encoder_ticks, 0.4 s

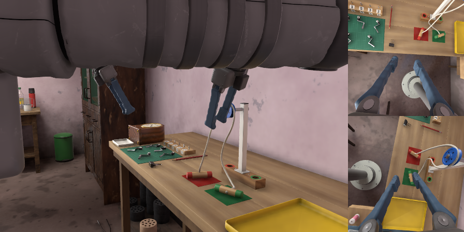R joints 89 30 -81 90 -109 88 112, 596 -28 241, 11 43 -90, 97 15 19, 38. L joints 118 77 -112 124 -112 75 -168, 501 314 247, 41 -23 -88, -29 -95 11, 47. Camera 49 -542 358, 61 78 -14, 79 -61 0
3059,2394,1130,3067,804,3044,3319,38,3391,2921,768,3459,775,2899,133,47

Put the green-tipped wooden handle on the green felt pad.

3100,2387,1143,3082,817,3084,3336,38,3391,2920,768,3459,775,2899,134,47
